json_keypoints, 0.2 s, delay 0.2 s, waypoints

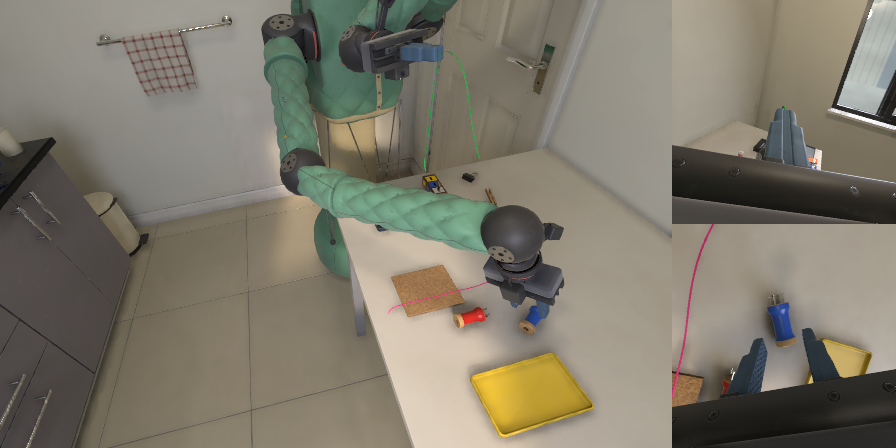R 1045 9 69, 14 36 -92, 85 44 29, 40. L 802 -104 471, 95 25 16, 26 -97 0, 0. Camera 1303 -389 647, -72 14 -68, 28 96 -10
{"right": {"points": [1028.6, -34.2, 179.6, 1019.3, -4.5, 59.9, 1070.3, 21.9, 77.5]}, "left": {"points": [687.4, -134.7, 452.3, 804.5, -113.9, 471.1, 799.3, -94.5, 471.1]}}

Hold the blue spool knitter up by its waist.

{"right": {"points": [1029.4, -35.0, 179.2, 1019.4, -4.2, 59.8, 1070.5, 21.9, 77.3]}, "left": {"points": [687.8, -135.1, 451.7, 804.9, -114.3, 470.5, 799.7, -94.7, 470.5]}}
